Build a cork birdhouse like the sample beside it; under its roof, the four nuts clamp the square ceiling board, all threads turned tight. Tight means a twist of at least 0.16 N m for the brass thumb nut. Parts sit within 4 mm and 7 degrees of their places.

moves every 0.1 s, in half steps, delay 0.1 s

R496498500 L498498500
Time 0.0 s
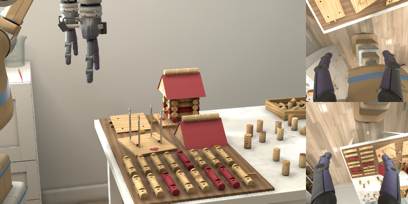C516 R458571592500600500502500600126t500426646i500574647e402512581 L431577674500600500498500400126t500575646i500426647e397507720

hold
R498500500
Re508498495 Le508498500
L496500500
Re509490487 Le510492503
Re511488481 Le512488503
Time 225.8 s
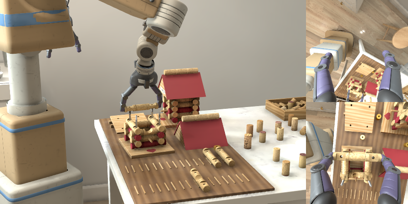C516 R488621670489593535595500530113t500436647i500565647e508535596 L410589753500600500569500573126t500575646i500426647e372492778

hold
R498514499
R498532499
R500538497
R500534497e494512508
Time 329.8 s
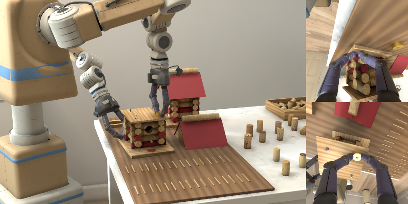C516 R504621655500600500530500404016t500484646i500516646e512523609 L471647672546576455571499571003t500510646i500491646e407579748

R497498500501612498500 Li500498501
R497498500501614498500e502510501
R497498500500612500500
R497496500500612500500
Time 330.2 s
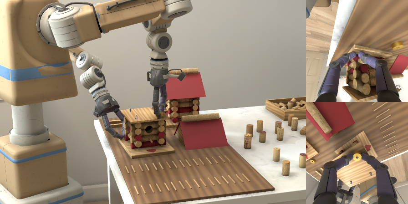C516 R504621655500600500450500414016t500484646i500516646e512526609 L471647672546576455571499571003t500510646i500491646e407579748

R497498500500612500500
R497498500500610500500 Li500497501
R497498500500612500500e502510501
R497498500500610500500e497496508
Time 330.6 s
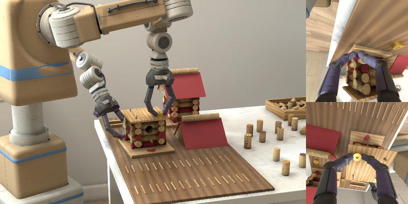C516 R504621655500600500402500479016t500484646i500516646e513529608 L471647672546576455571499571003t500510646i500491646e407579748

R497498500500612500500
R497498500500614500500e499504504
R499498502500614500500 Lt500504502
R499498502500612500500e497496508 Li500497501
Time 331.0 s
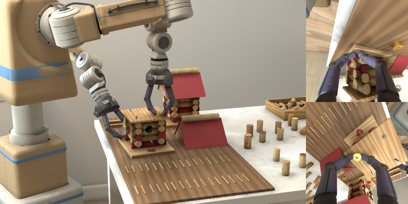C516 R504621655500600500418500557016t500484646i500516646e513529608 L471647672546576455571499571003t500510646i500491646e407579748

R497498500500612500500 Li500496502
R497498500500612500500e500500500
R500498500500612500500
R500498500498614499500e499496504
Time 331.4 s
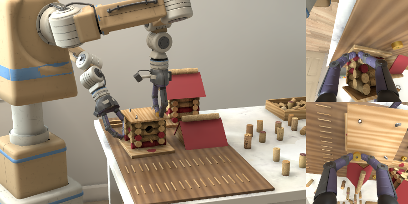C516 R504621655499600500486500599016t500483646i500516646e513529608 L471647672546576455571499571003t500510646i500491646e407579748

R498498499500614497500
R498498499501612498500e500504500
R498498499500604500500
R498498499500566500500 Lt500504503i500495502
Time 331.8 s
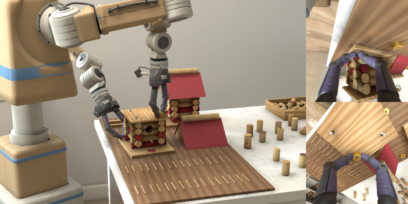C516 R504621655500600500563500577016t500483646i500516646e513529608 L471647672546576455571499571003t500510646i500491646e407579748

R498498499500524500500
hold
Lt500505502
Rt500509496i500486494
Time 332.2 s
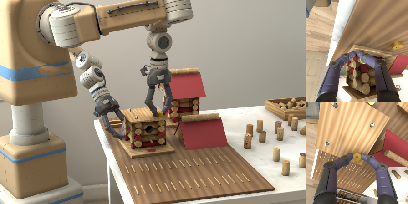C516 R504621655500600500577500564016t500483646i500516646e513530608 L471647672546576455571499571004t500510646i500490647e407579748

Rt500503499i500495498
Rt500499500i500501500
R498498499500496500500t500497500i500503500 Lt500505501i500497501
R498498499500486500500t500495500i500505500
R498498499500450500500
R497498500500410500500
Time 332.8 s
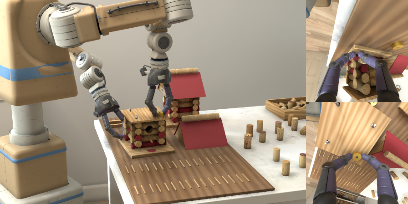C516 R504621655500600500565500576025t500478646i500520646e513529608 L471647672546576455571499571004t500511646i500490647e407579748

R497498500500392500500i500502500e496488509
R497498500500390500500i500502500
R498498499500390500500
R498498499500390500500e496486505
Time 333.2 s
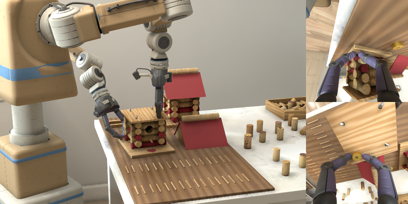C516 R504621655500600500491500600028t500478646i500522646e513527608 L471647672546576455571500571004t500511646i500490646e407579748

R497498500500388500500
R497498500500388500500
R498498499500390500500e495486506
R498498499500390500500
